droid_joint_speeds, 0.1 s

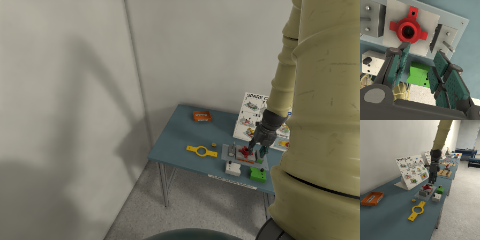R joints 148 18 -43 129 35 -18 -38, 412 -583 106, 1 -1 -100, -65 -76 0, 44. Torso joints 688. Base. Camera 129 -34 698, 72 -30 -63, -39 -92 0

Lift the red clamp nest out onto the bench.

[-0.17, -0.12, 0.14, -0.19, 0.07, -0.14, 0.16, 0.61, 0.002, 0.000, 0.000, 0.00]
